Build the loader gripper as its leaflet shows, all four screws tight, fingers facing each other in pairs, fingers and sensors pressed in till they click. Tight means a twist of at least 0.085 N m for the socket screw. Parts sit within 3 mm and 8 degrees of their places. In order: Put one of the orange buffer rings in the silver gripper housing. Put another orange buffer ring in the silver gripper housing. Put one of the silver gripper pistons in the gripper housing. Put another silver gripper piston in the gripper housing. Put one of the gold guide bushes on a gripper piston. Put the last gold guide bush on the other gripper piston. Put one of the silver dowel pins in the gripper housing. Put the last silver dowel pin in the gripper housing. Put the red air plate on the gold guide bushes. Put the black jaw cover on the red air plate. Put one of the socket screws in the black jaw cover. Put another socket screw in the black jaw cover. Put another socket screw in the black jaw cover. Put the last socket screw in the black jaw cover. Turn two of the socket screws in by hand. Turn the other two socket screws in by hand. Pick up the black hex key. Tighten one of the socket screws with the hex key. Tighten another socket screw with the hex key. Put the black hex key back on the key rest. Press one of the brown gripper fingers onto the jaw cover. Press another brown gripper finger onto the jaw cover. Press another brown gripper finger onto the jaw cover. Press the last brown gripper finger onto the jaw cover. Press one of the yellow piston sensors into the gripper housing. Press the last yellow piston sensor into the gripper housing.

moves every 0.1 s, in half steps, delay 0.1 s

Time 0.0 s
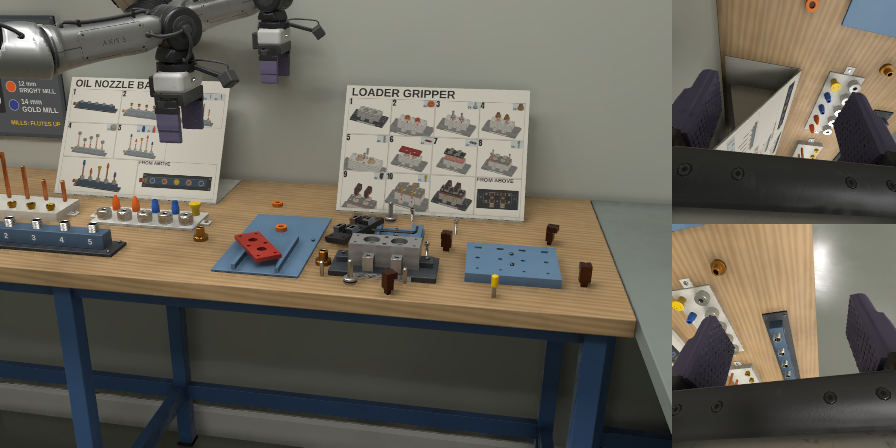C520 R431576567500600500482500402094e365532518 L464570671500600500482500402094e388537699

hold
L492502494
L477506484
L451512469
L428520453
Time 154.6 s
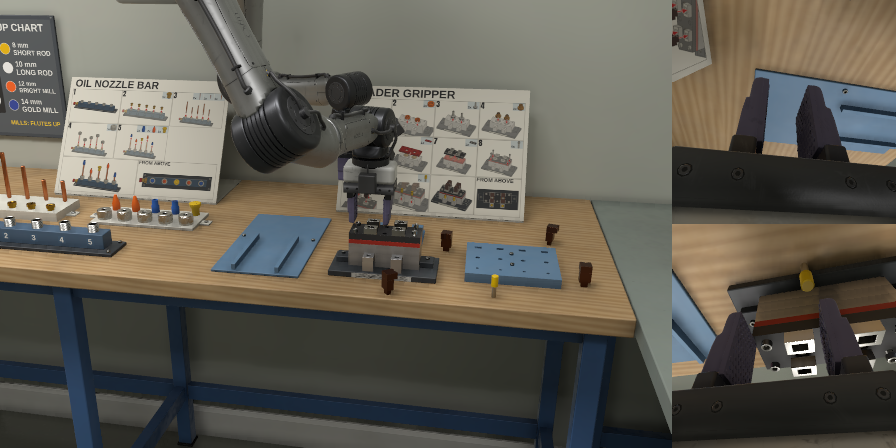C520 R514621580500600500598500481054e477560508 L505613622500600500481500402026e445571678

R570468482
R579496478
R566528481
R539538490
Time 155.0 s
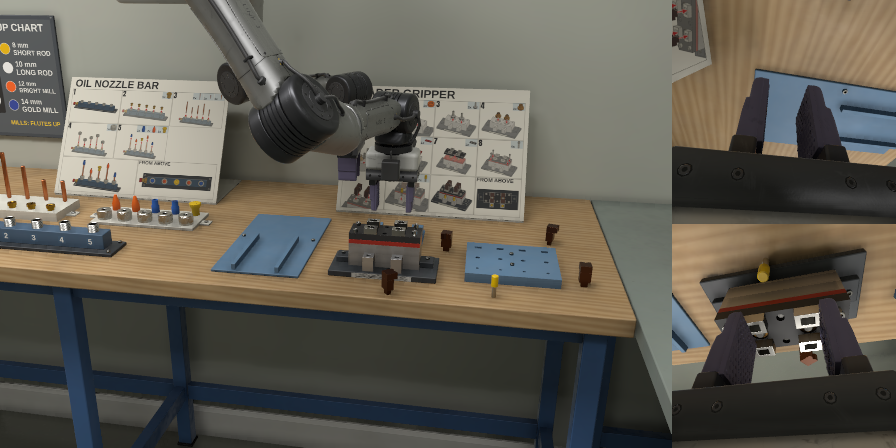C520 R527616576500600500598500481054e484556508 L505613622500600500481500402026e445571678

R512532497
R500520500
hold
hold
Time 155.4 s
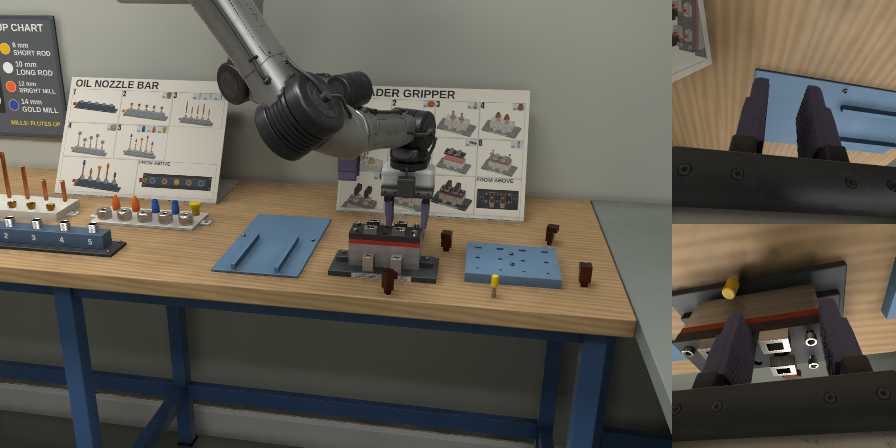C520 R532622575500600500598500481054e485556511 L505613622500600500481500402026e445571678

hold
R492500501
R484500498
R483500479
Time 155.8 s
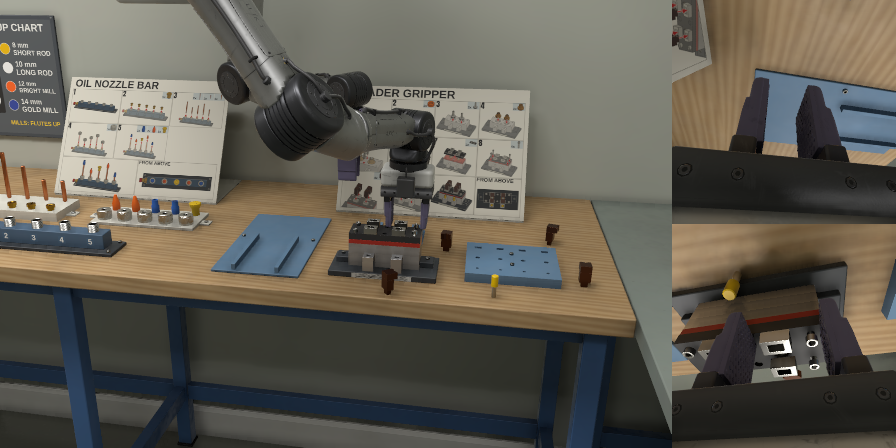C520 R531622575500600500598500481054e485556511 L505613622500600500481500402026e445571678

R482500458
R479502445
R479502443
R479504445
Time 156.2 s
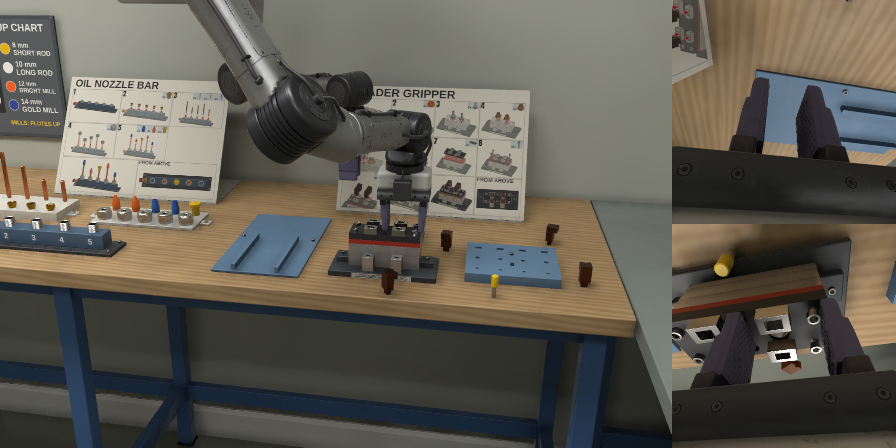C520 R530622568501600500598499481055e482555504 L505613622500600500481500402026e445571678

R481504450
R492504465
R505504497
R518502560
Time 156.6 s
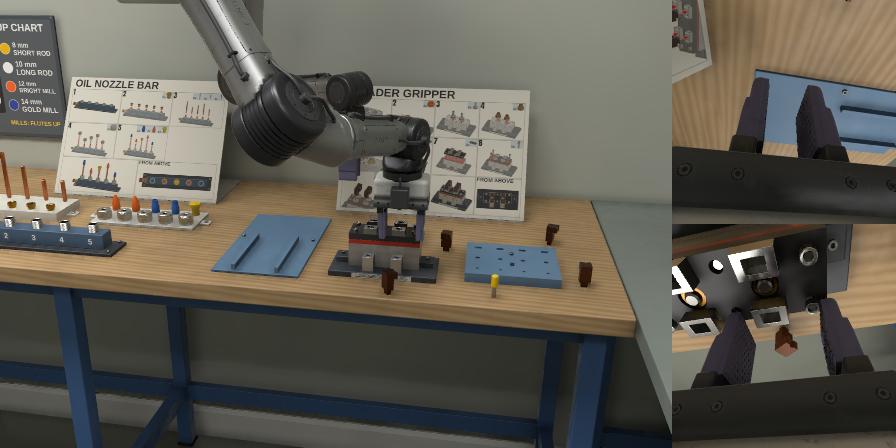C520 R528622559501600500598499481054e479554496 L505613622500600500481500402026e445571678

R525500614
R509498591
R489500530
R483502474
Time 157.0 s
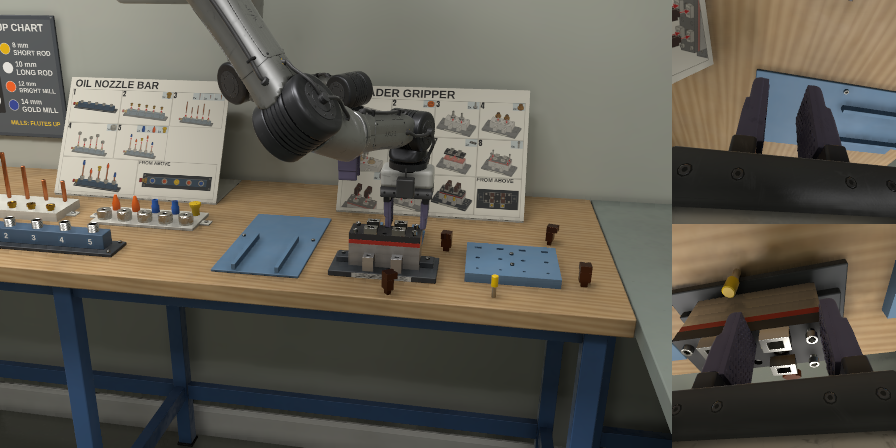C520 R531622576500600500598500481054e485556510 L505613623500600501481501402026e445571678

R480502454
R479502445
R479502443
R479502443
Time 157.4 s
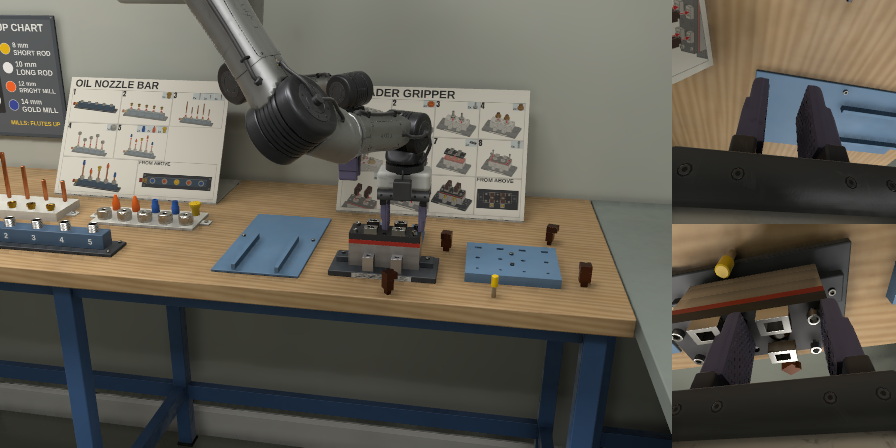C520 R530622569501600500598499481055e482556504 L505613623500600500481500402026e445571678

R481504450
R492504465
R505502494
R518502558e533504549
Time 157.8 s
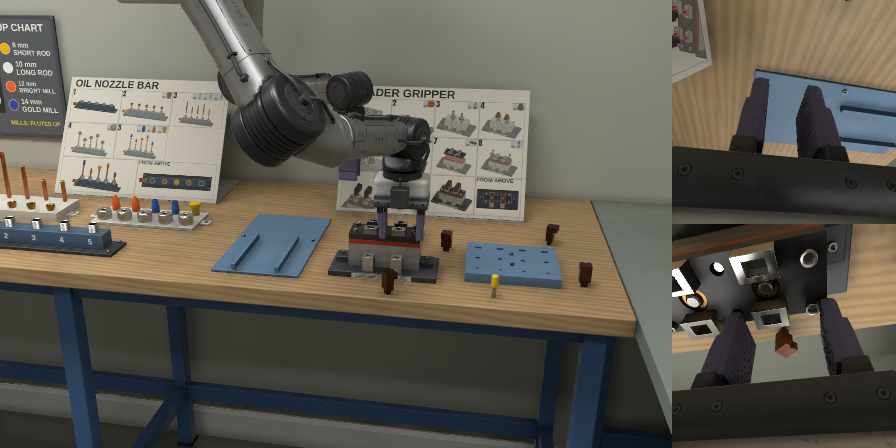C520 R528622559501600500598499481054e479554497 L505613622500600500481500402026e445571678

R524500611
R511498590
R489500530
R483502474
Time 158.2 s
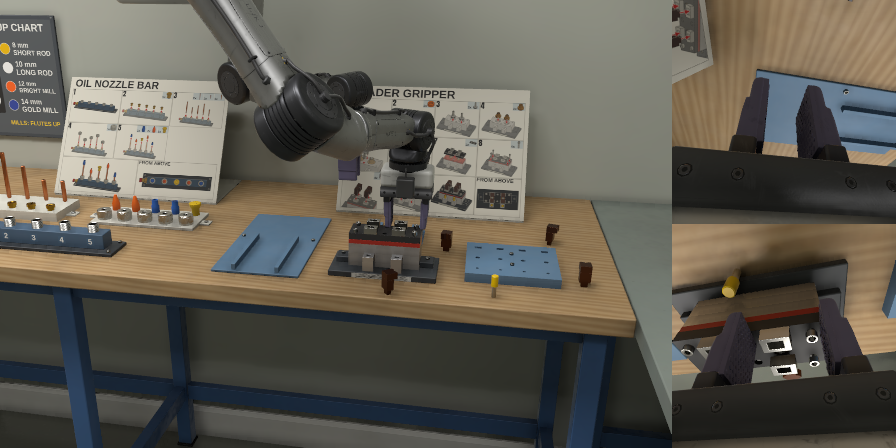C520 R531622576500600500598500481054e485556510 L505613623500600501481501402026e445571678

R482500452
R478502444
R479502443
R479504443
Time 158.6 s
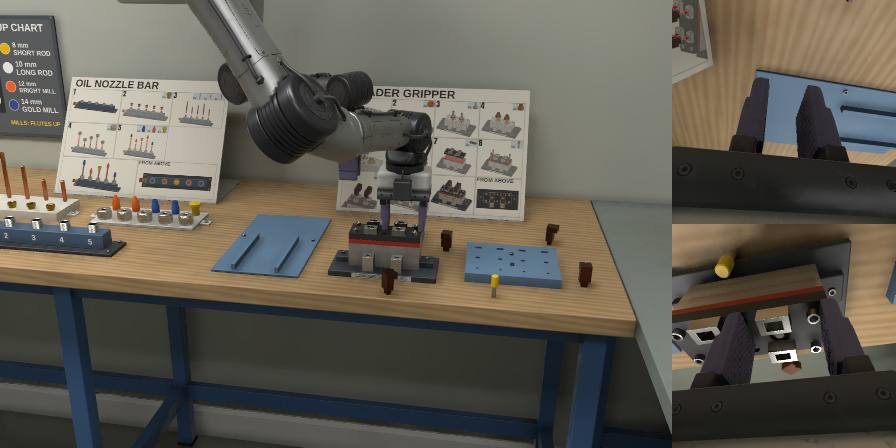C520 R530622569501600500598499481056e482555504 L505613623500600500481500402026e445571678

R483504448
R491504463
R503502492
R517502559
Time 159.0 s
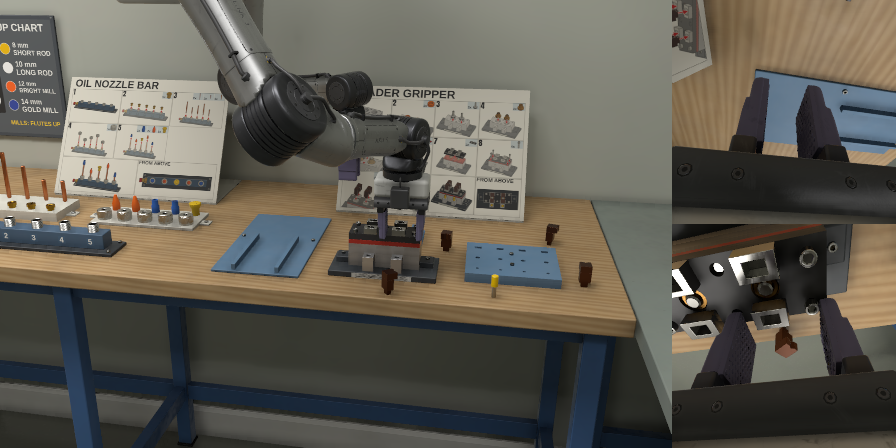C520 R528622559501600500598499481054e479554497 L505613622500600500481500402026e445571678

R524500611
R509498591
R490498528
R483502474
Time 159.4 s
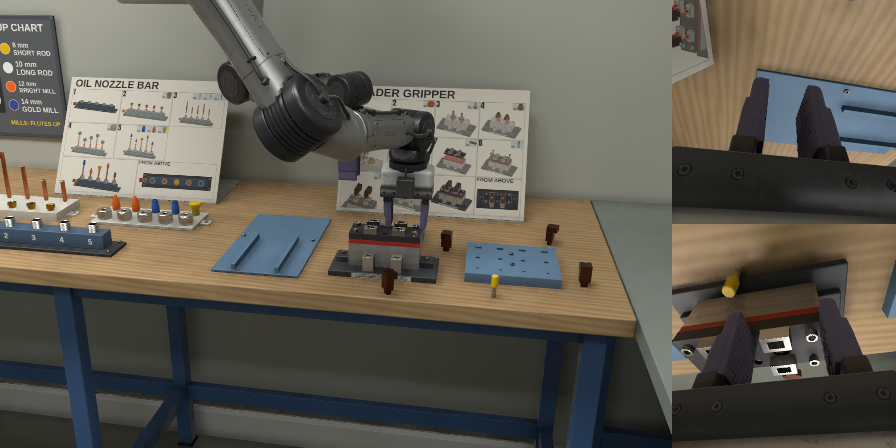C520 R531622576500600500598500481054e485556510 L505613623500600501481501402026e445571678

R480502454
R479502445
R477502441
R479504443
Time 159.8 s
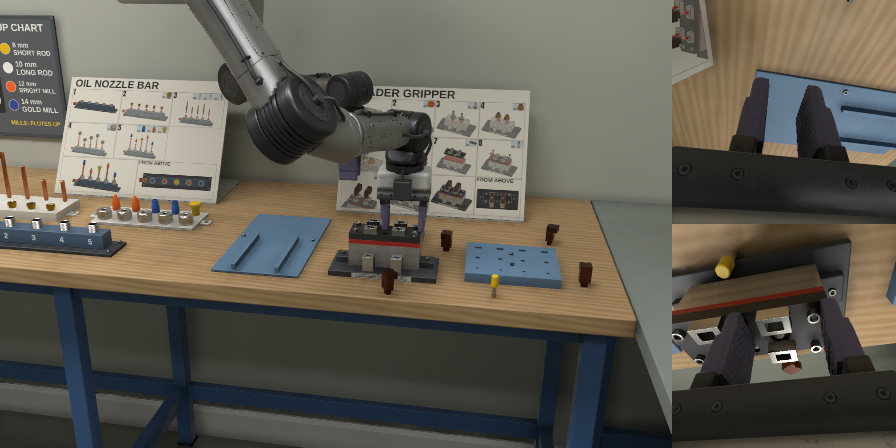C520 R530622569501600500598499481055e482556504 L505613623500600500481500402026e445571678

R481504447
R491502463
R502502481
R505502494
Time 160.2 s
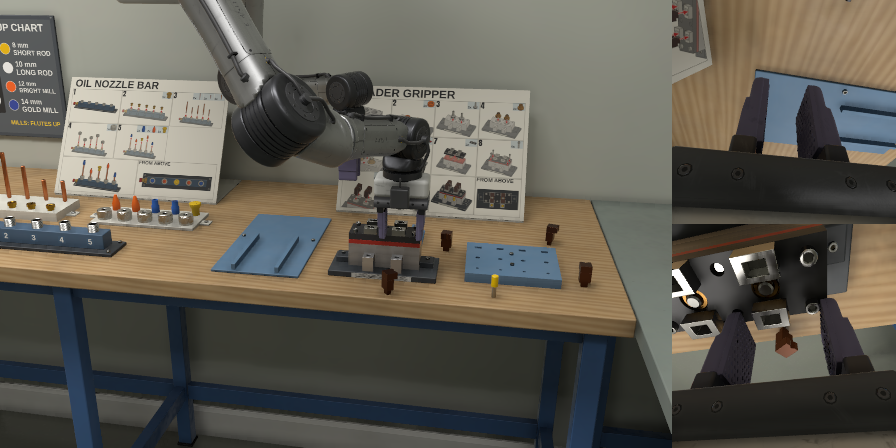C520 R528622559501600500598499481054e479554497 L505613622500600500481500402026e445571678

hold
hold
hold
R513500564
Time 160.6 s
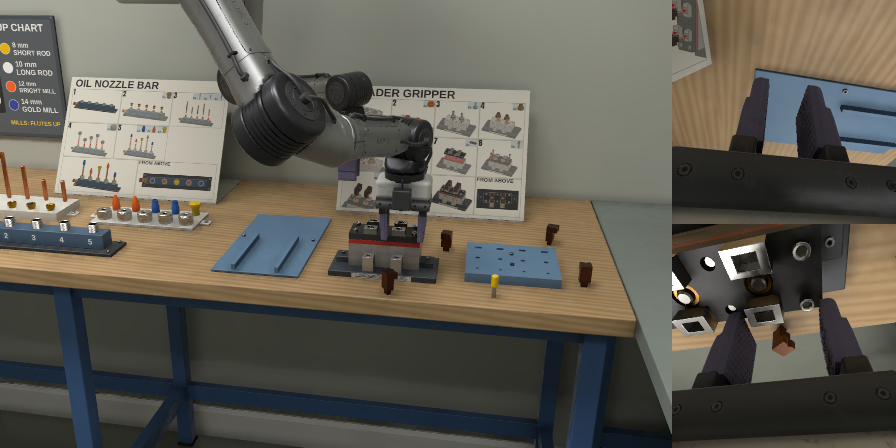C520 R528622558500600500598500481054e479554497 L505613622500600500481500402026e445571678

R521502619e546514597
R510500600
R490498528
R484500472
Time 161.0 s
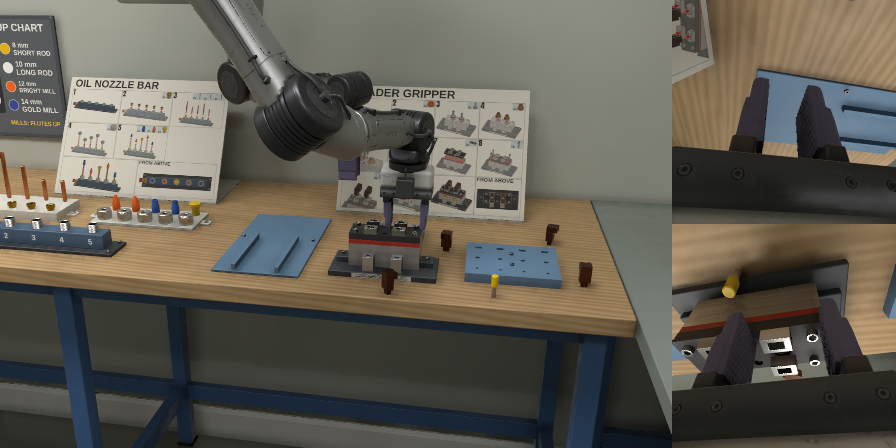C520 R531622576500600500598500481054e485556510 L505613623500600501481501402026e445571678

R480502454
R480502448
R479502443
R479502443
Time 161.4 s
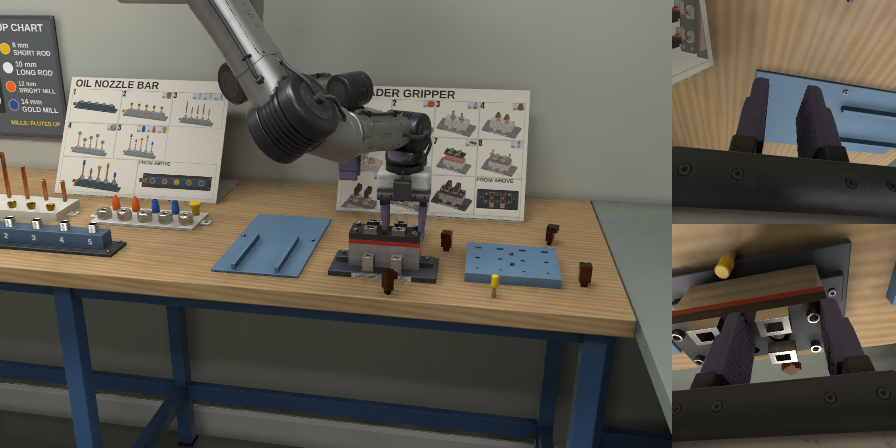C520 R530622569501600500598499481056e482555504 L505613623500600500481500402026e445571678

R481504450
R492504465
R503504492
R517502559
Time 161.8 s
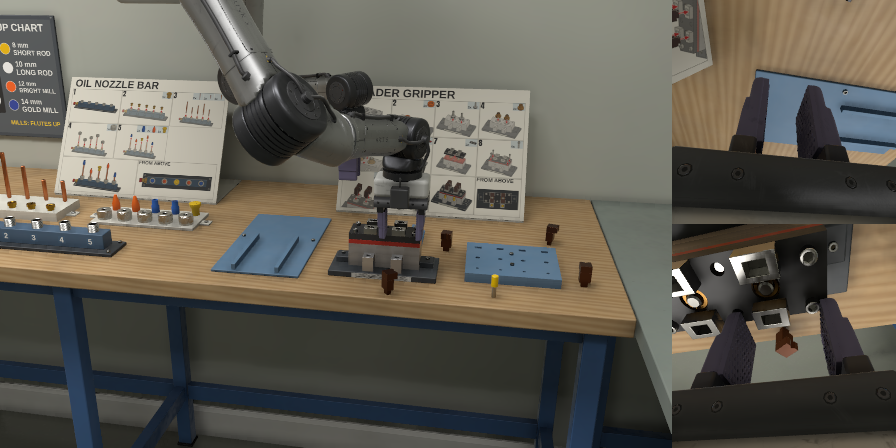C520 R528622559501600500598499481054e479554497 L505613622500600500481500402026e445571678

R525500614
R509498591
R490498528
R483502474
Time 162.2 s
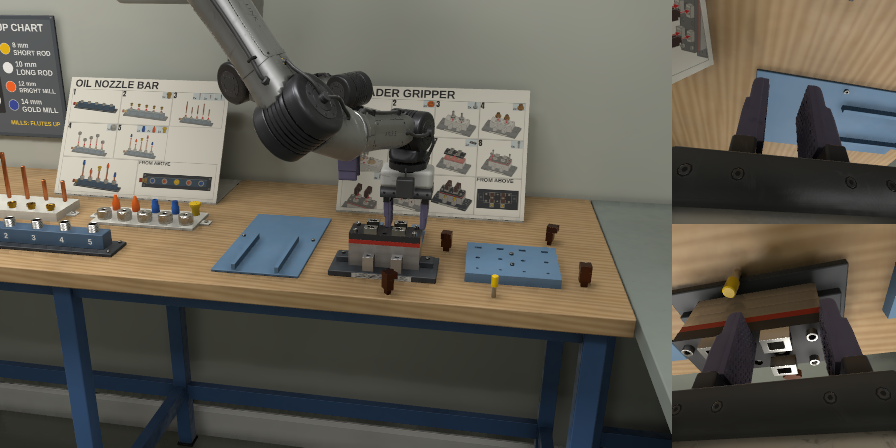C520 R531622576500600500598500481054e485556510 L505613623500600501481501402026e445571678

R480502454
R480504441
R478504434
R478504437
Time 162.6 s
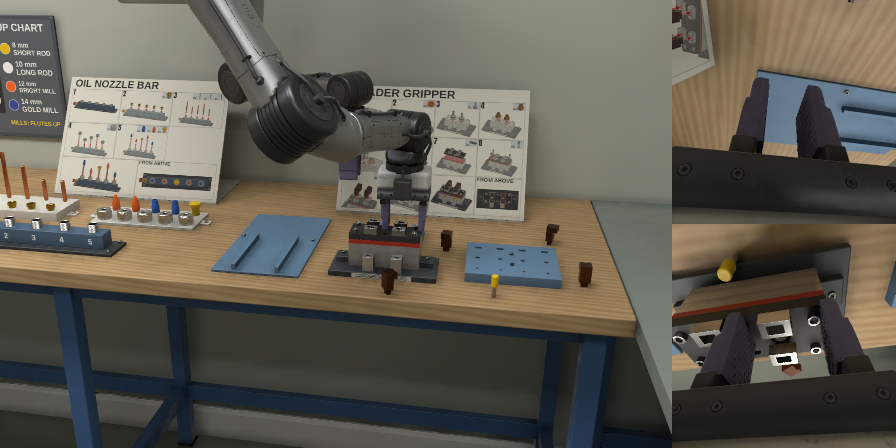C520 R530622569501600501598499482056e482556504 L505613623500600500481500402026e445571678

R481502447
R492504465
R502502481
R505502491
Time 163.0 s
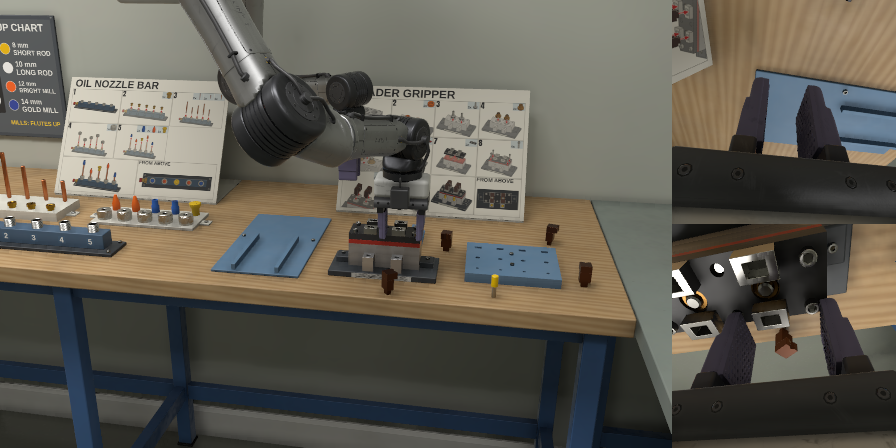C520 R528622559501600500598499481054e479554497 L505613622500600500481500402026e445571678

R505500497
hold
hold
R498486499 L509502489
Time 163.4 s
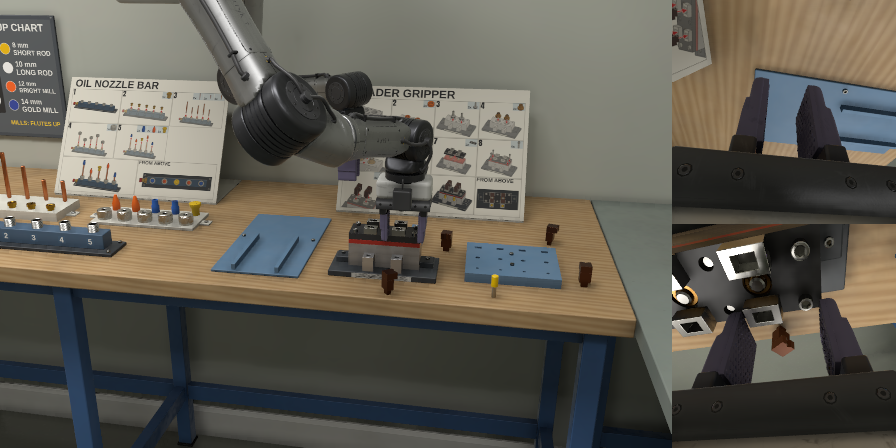C520 R529622558500600500598500481054e479554497 L505613622500600500481500402026e445571678

R498472496500506500484 L519506476
R492468481500524500500 L536510455
R482472468500544500500e476496469 L547514440
R475486457499558502500 L547526440
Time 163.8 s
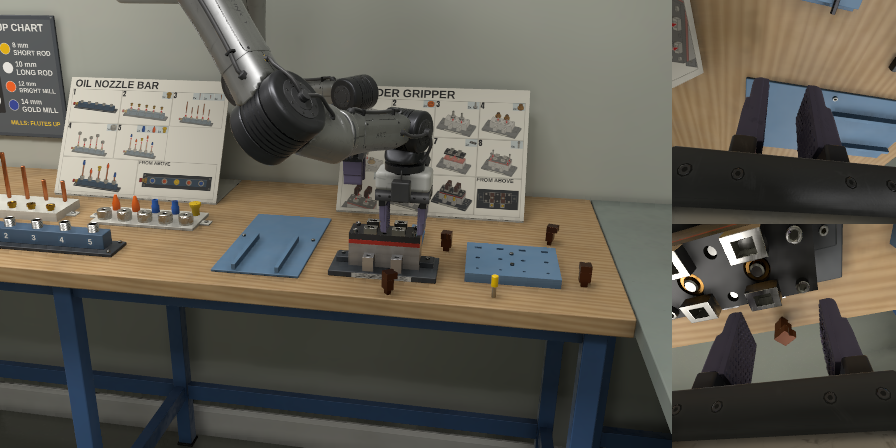C520 R528617557500600500596500473054e478553494 L509615617500600500481500402026e449572673

R474500452499566502500 L538536451
R472512452500570500500 L524534473
R473518453500568500500 L507526491
R479526463500558500500 L501516498
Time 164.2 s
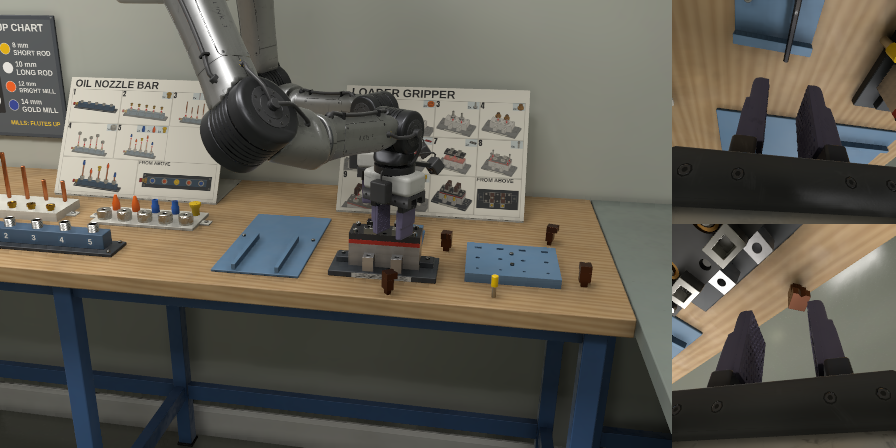C520 R522616546500600500572500431038e468554487 L517622607500600500481500402026e458574662

R484532472500546500500
R490530484500530500500
R496526492498514499500
R498516499
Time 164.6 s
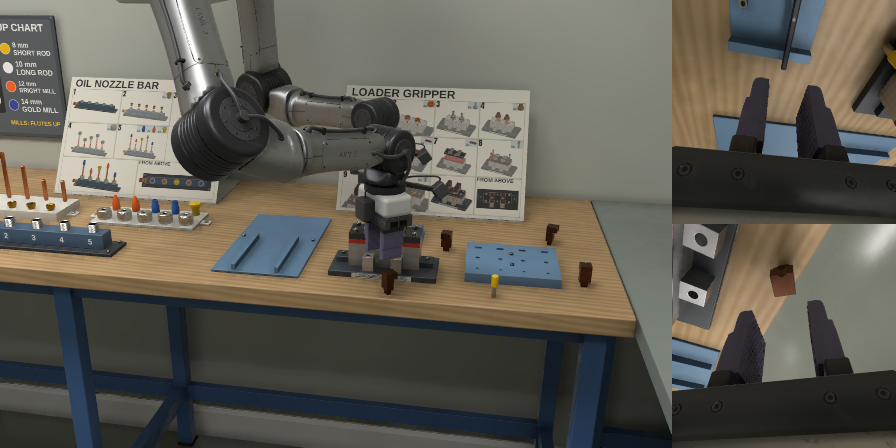C520 R518623540500600500543500410038e460557486 L518624607500600500481500402026e458574662

R499504502500502500500
R500500500
hold
hold
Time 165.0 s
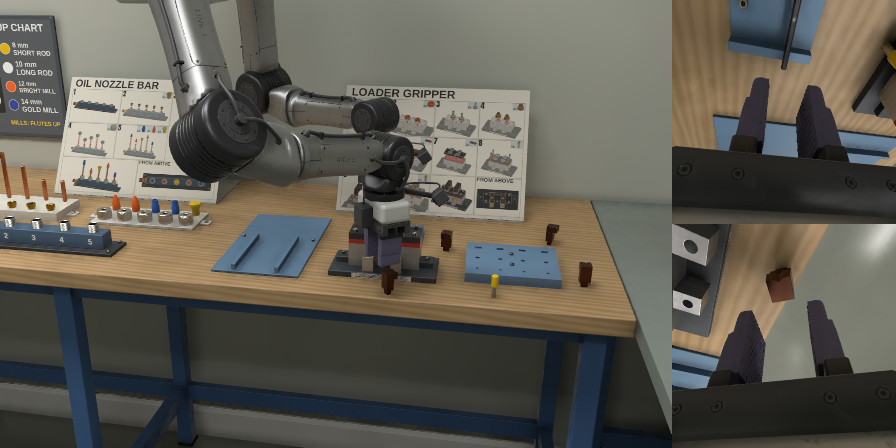C520 R518625540500600499541500409038e460557487 L518624607500600500481500402026e458574662

L512504497
L528512494
L543528491499500502500
L549542490
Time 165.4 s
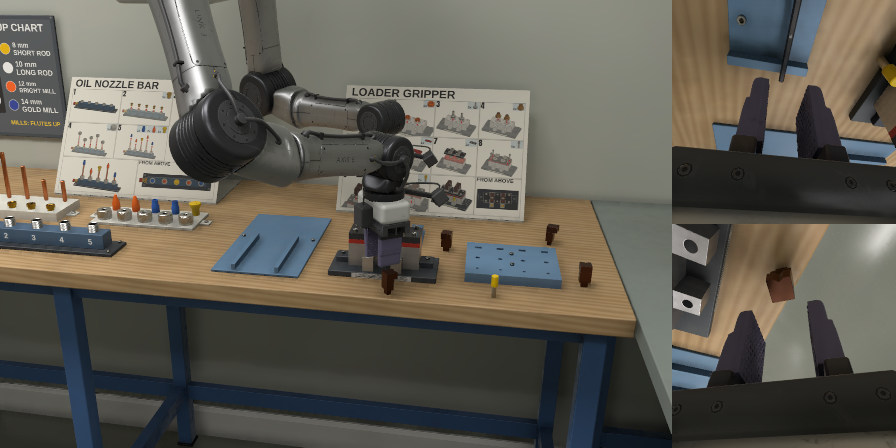C520 R518625540500600499541500409038e460557487 L522626606500600500481500402026e460575661

L533550493
L511548499
L497538500
L497524500
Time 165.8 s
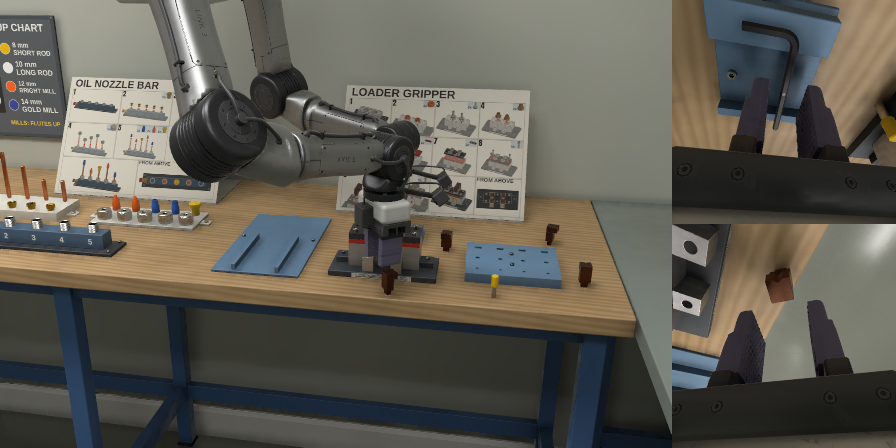C520 R518625540500600499541500409038e460557487 L527636605499600500481500402026e466574656

L500510500
hold
hold
L500500500500500500474
hold
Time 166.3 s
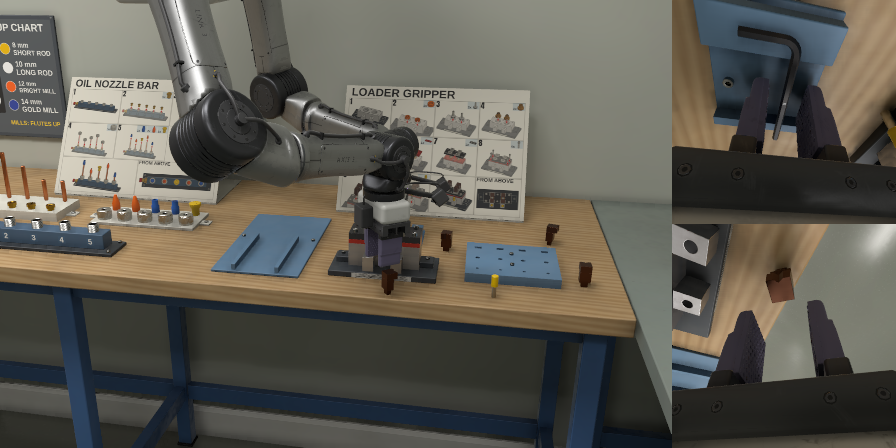C520 R518625540500600499541500409038e460557487 L527638605500600500481500402026e466574656

hold
hold
hold
hold
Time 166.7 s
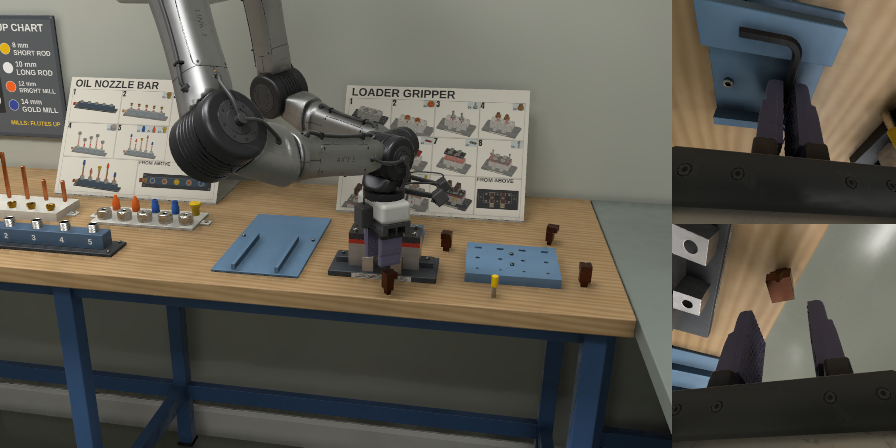C520 R518625540500600499541500409038e460557487 L527638604500600500481500402006e466574656

hold
hold
R508484503506502499486 L500484500
R517466508511508499500 L499464494496500499500
R527440514525520497500 L502440471483500502500
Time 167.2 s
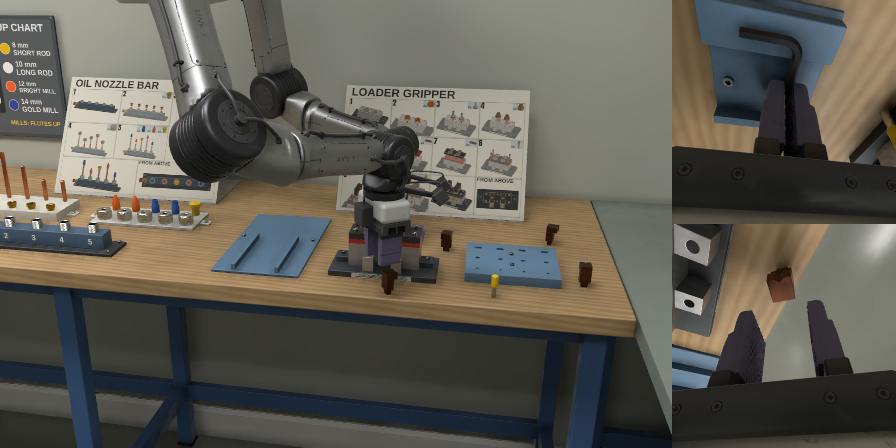C520 R519623540500600501541501409038e460557487 L527637604500600500481499402005e466574656

R537418521542532498500 L505420445469500506500
R543404523554540499500 L506408418454500510500
R546398526560544504500 L506404403444500512500
R548394530564542510500 L505404397440500511500
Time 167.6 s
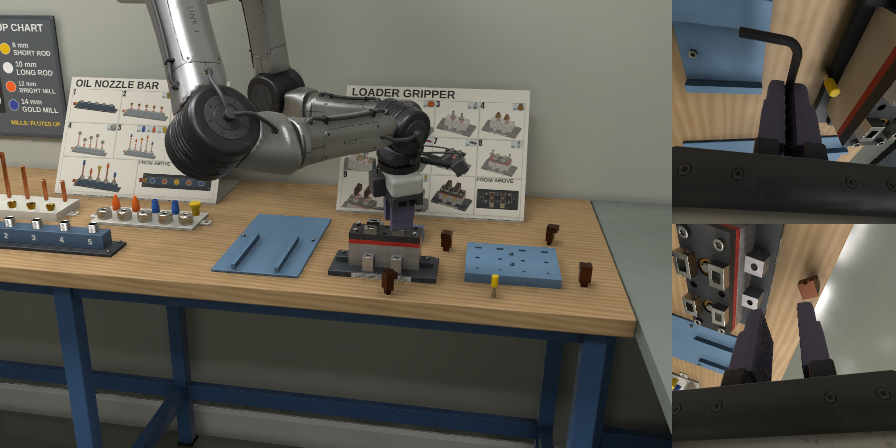C520 R526607544505596529520528406024e458555483 L528620593496597477481477404005e465575654

R550398534563538511500 L507404398440498511500
R545428546550530511500 L505414410450498509500
R536466551534518509500 L504428427462500506500
R521494545518508504500 L503452451476500504500
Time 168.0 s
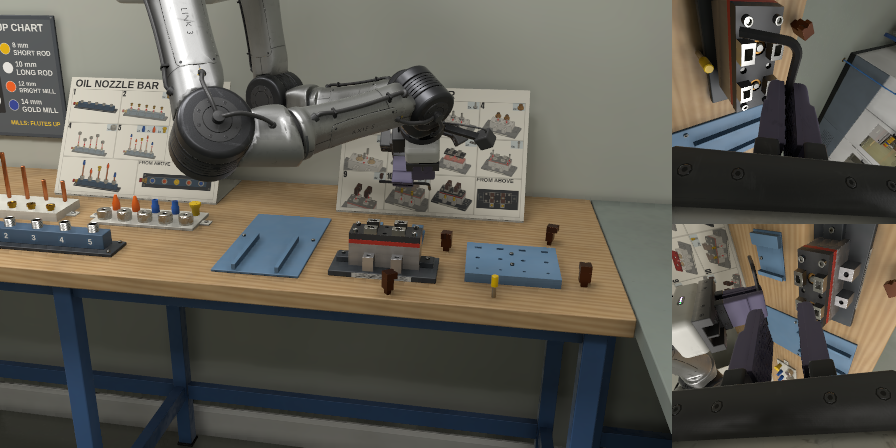C520 R537586552511576564492565425024e458557486 L529600572489579439486438423005e466574643

R509512527 L502472471488500503500
R503514512 L501486486
R501508508 L499494494
R500502503500500500500 L500498497
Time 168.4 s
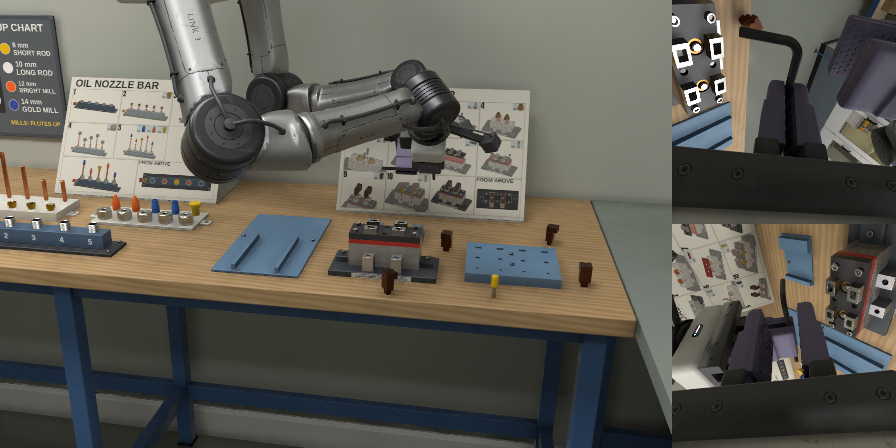C520 R540587558513571570488571430024e460559491 L530592564487571431487430430005e467573638

hold
hold
hold
R508508506
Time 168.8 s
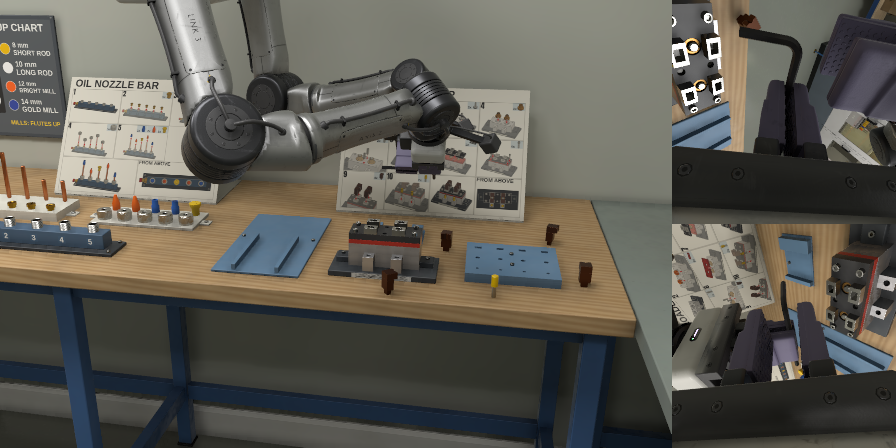C520 R540587559513571570488571430024e460559491 L530592564487571431487430430005e467573638

R512518514502502501500
R513526523
R510528529
R507522523
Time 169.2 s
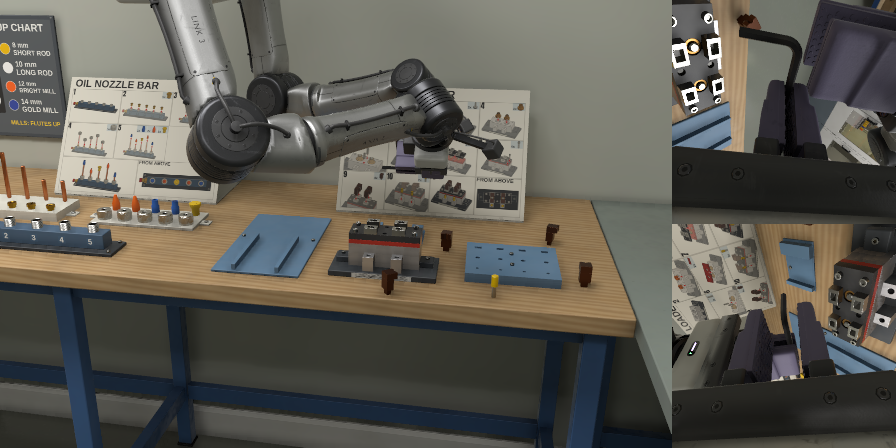C520 R542591562513570570487571431024e462561494 L530592564487571431487430430005e467573638

R503514515
R501508506
hold
hold
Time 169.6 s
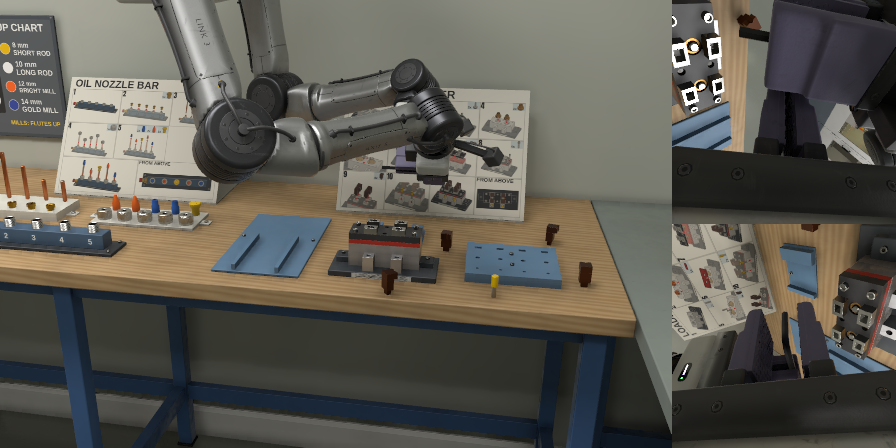C520 R543594565513570570487571431024e463562497 L529592564487571431487430430005e467573638

R500500500500500500476
hold
hold
hold
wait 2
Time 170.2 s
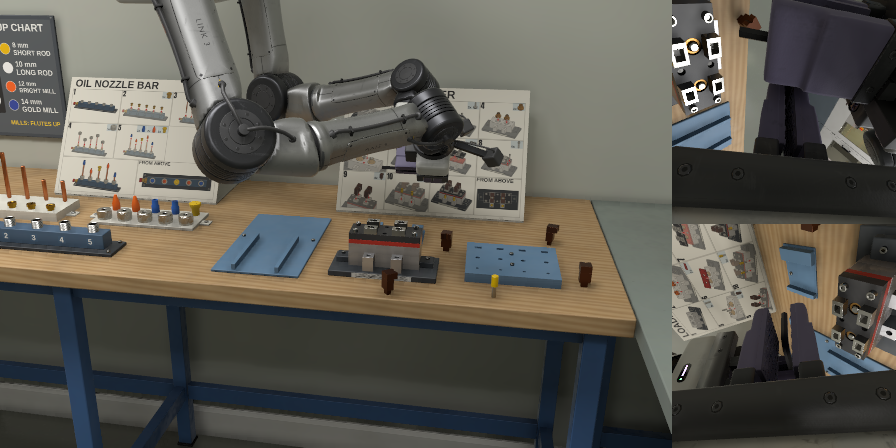C520 R543594565513570570487571431010e463562497 L530592564487571431487430430005e467573638

hold
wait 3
L500500500499500502515
hold
hold
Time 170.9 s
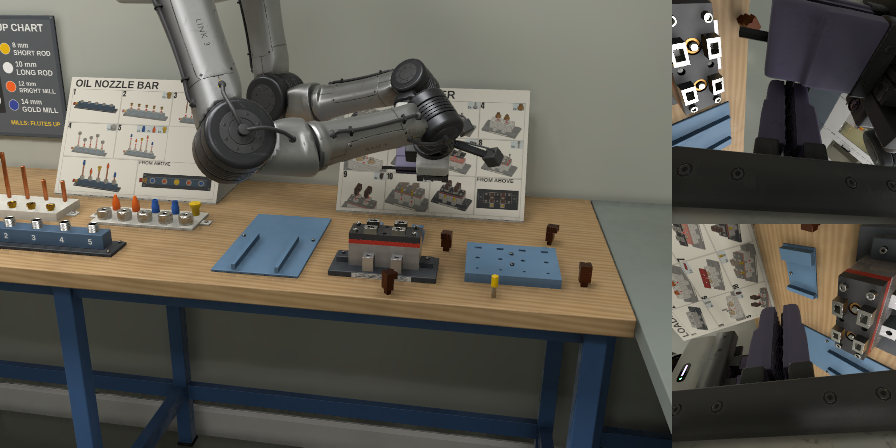C520 R543594565513570570487571431005e463562497 L529592564487571431487429430005e467573638

hold
hold
hold
L501494506
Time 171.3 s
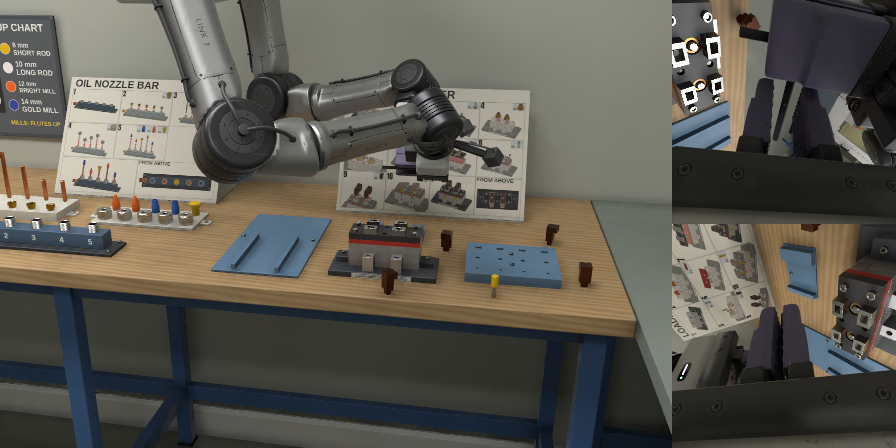C520 R543594565513570570487571431005e463562497 L530592564487571430487429431020e467573638

L504482518
L513474538503506492518
L531472560508516481500
L547486573514530470500
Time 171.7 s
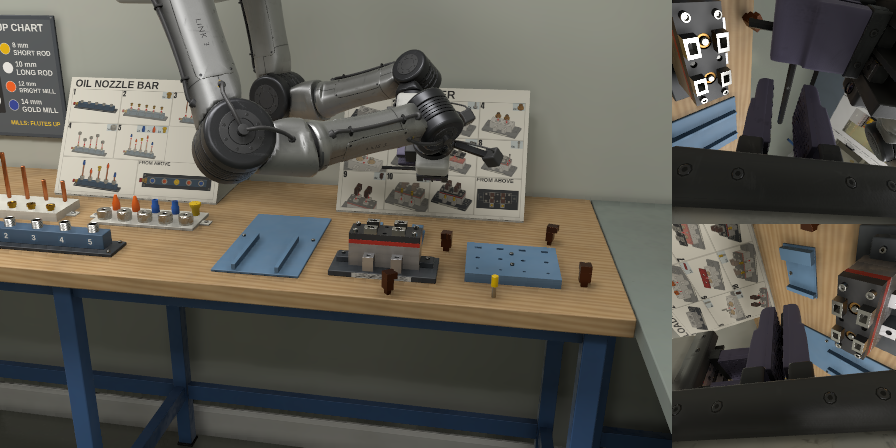C520 R542594565513570570487571431005e463562497 L531588570487572432482431430020e468574640

L558510569518546461500
R497504500497496498500 L561528561522554456500
R494514498486488492500 L559532554525558456500
R488526496471474485500 L556532552525562459500
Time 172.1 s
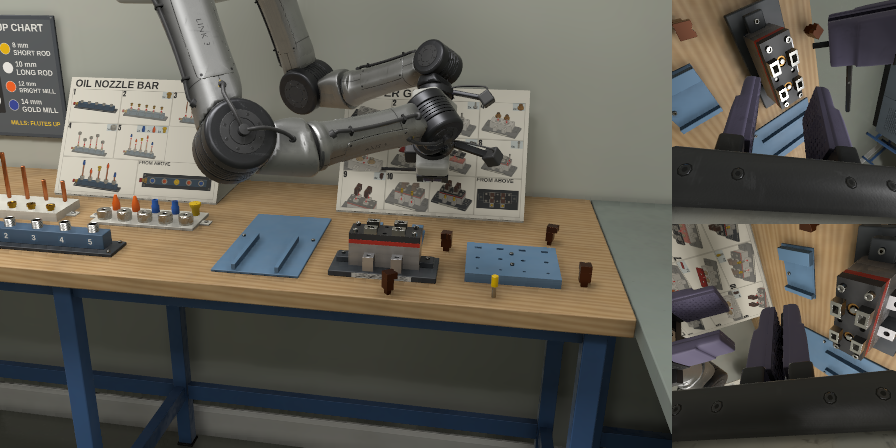C520 R542595565512572569490570429005e463562497 L544591584490585448440453436038e483571654

R484534495455458477500 L553530549526562464500
R482540494441442474500 L551530548528564468500
R479542491432430477500 L553532549527566473500
R482538491434428484500 L557534550527568475500
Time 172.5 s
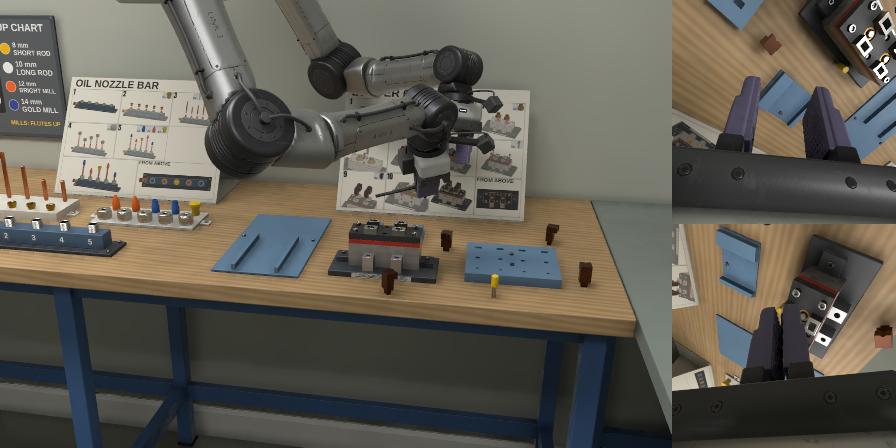C520 R538603564506591541529538412005e469559496 L556598595494595470406484469038e498564664

R483534492442432493500 L556536552527568478500
R486528492457448499500 L554540551527564485500
R488522496473468502500 L550546547524556489500
R492514497485484503500 L540544534518542494500
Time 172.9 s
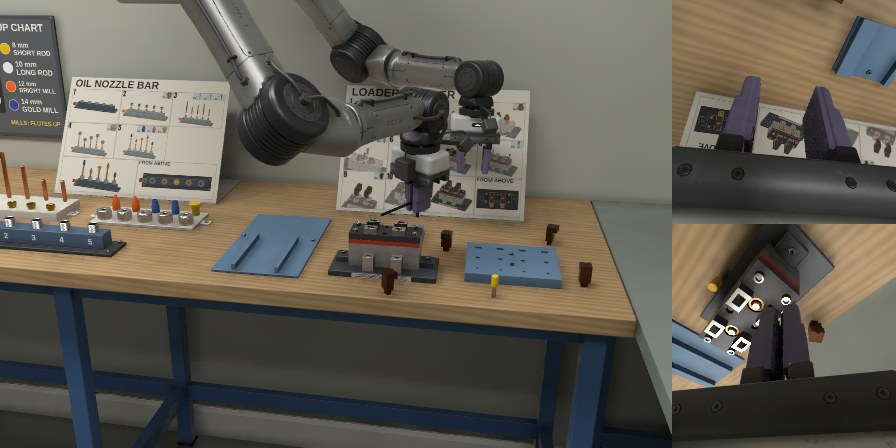C520 R535610562501600505568503427005e480554499 L568607607498600493401499516038e511555668

R496506499493492502500 L519538518510524497500
R497502500 L509524505504510498500
L500512500
R499500502500500500500
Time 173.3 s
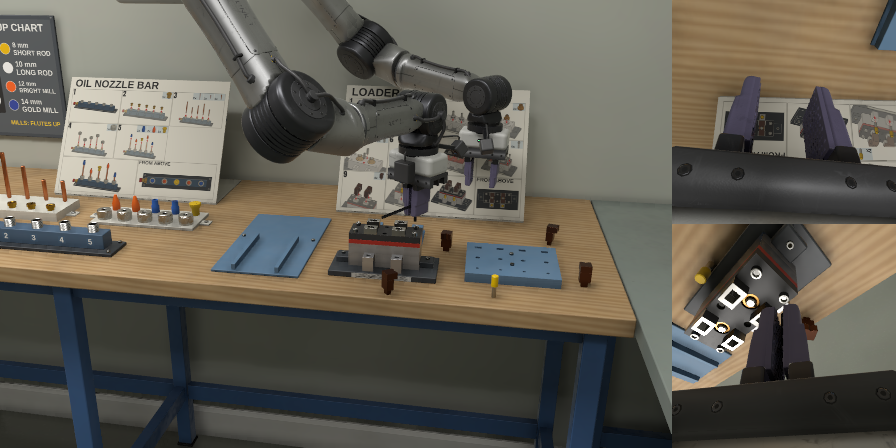C520 R534612562500600500572500431005e482554501 L572614610499600500405500532038e515553666

R500500500
hold
R500510500500522500500
R500526500500558500500
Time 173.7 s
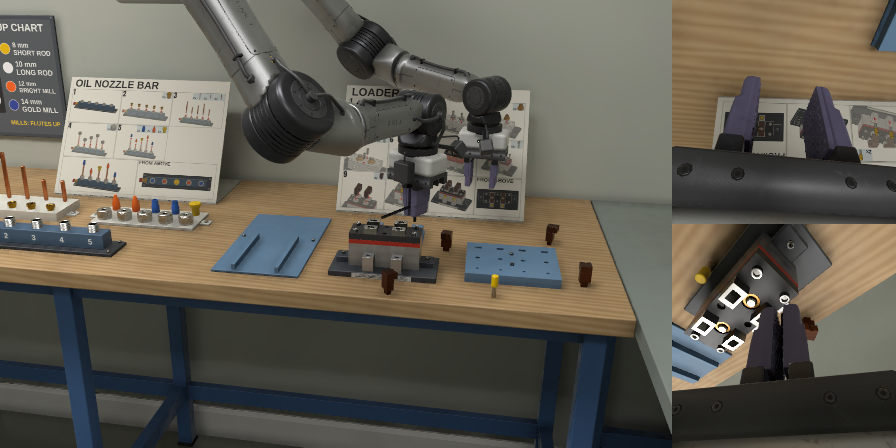C520 R534612562500600500571500430005e482554501 L572614610500600500405500532038e514553666

R500530500500562500500e481520518
R500518500500532500500
hold
hold
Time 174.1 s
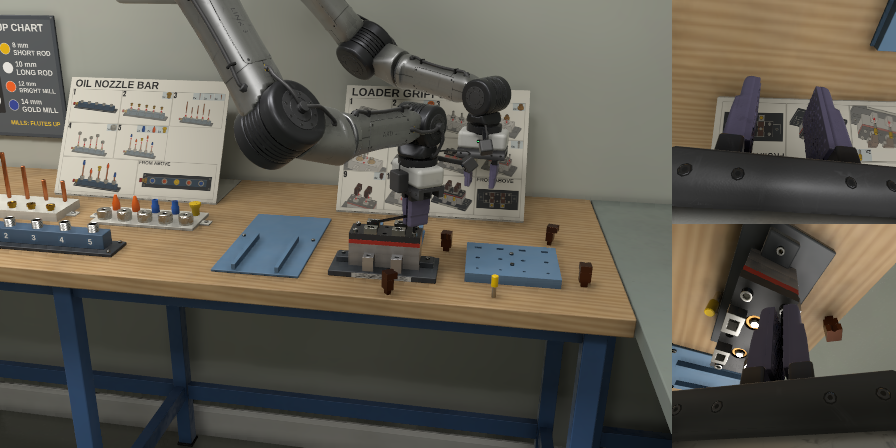C520 R534617562500600500544500410005e479557504 L572614610500600500405500532038e514553666

hold
R497502500
R498504499
R498508499
R500510500500504500500
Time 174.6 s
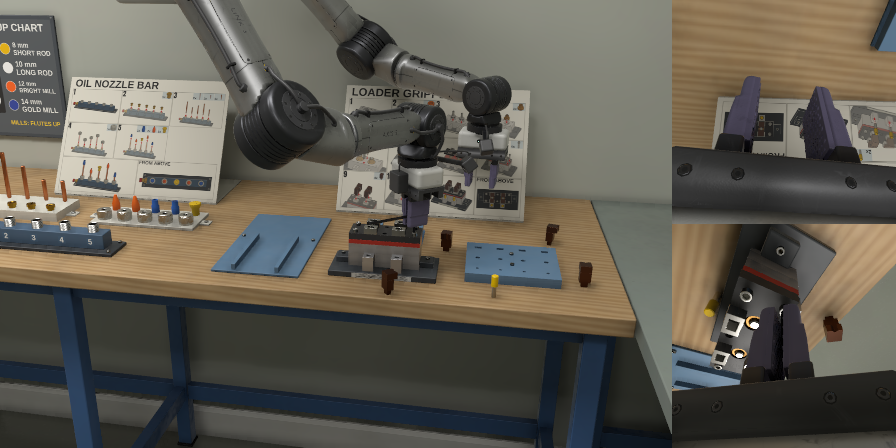C520 R534617562500600500545500411005e479558504 L572614610500600500405500532038e514553666

R500508500500524500500
R498504499500544500500
R498502499500554500500
R498502499500556500500
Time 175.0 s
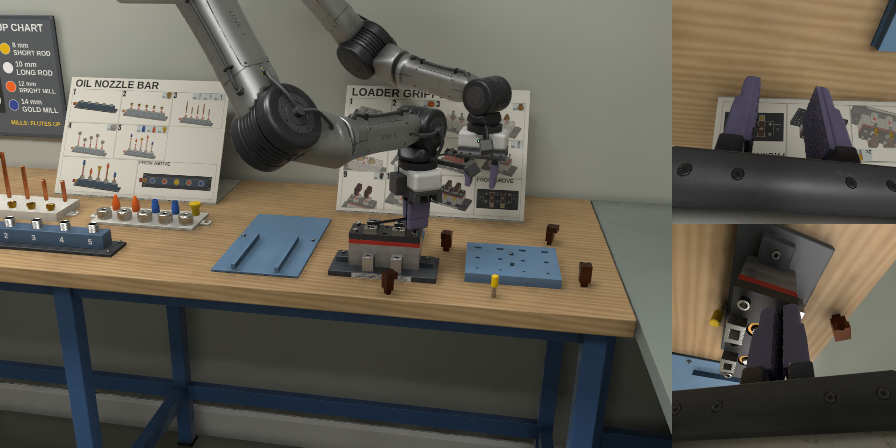C520 R534618562500600500529500404005e477559505 L572614610500600500405500532038e514553666

R497502500500554500500
R499502502500554500500
R499502502502556501500
R499502502502556501500
